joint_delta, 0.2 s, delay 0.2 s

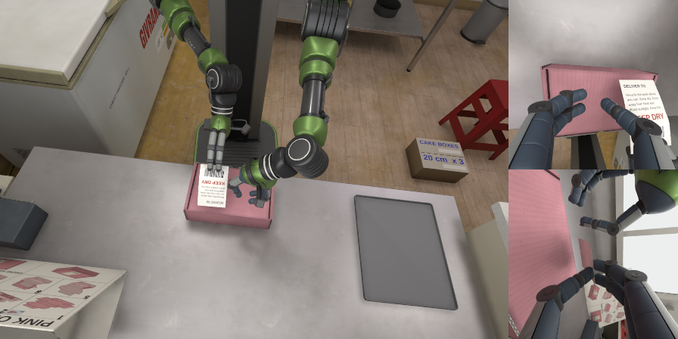R joints -32 -10 93 -23 -58 46, 536 -76 943, 95 -10 -29, 28 -4 96, 0, tips 0 -6 144, 12 6 146, -12 6 146. L joints -10 29 51 53 -81 84, 609 9 917, -1 -21 -98, -11 -97 21, 20, tips 0 19 145, 12 -18 147, -12 -18 146. Torso joints 785. Base. Camera 955 -34 1624, -51 8 -85, 2 100 8

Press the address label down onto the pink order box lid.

R452526488489452541500t500509496i500490496m500491496 L500501499499500500501t500500500i500500500m500500500
